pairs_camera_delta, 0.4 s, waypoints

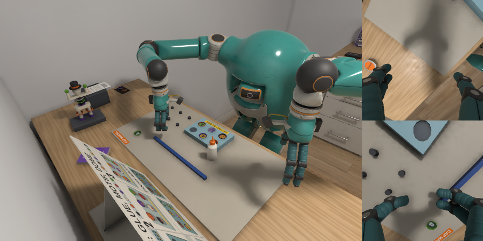R -66 16 855, 7 80 59, -12 60 -79, 48, tips 0 -33 130, 12 32 131, -12 32 131. L 281 101 558, 6 81 59, 24 -58 78, 126, tips 0 73 146, 12 -71 147, -12 -71 147. Base. Camera 557, -5 -81 -59

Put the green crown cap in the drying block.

R: position x=-96 y=+14 z=+2 rotation rx=-0.1 ry=-0.2 rz=+0.3 grip=-1 thumb thumb_x=+0 thumb_y=+0 thumb_z=+0 index index_x=+0 index_y=+0 index_z=+0 middle middle_x=+0 middle_y=+0 middle_z=+0 | L: position x=+0 y=+0 z=+0 rotation rx=+0.0 ry=+0.0 rz=-0.1 thumb thumb_x=+0 thumb_y=+0 thumb_z=+0 index index_x=+0 index_y=+0 index_z=+0 middle middle_x=+0 middle_y=+0 middle_z=+0 | base forward=+0 left=+0 turn_left=+0.0
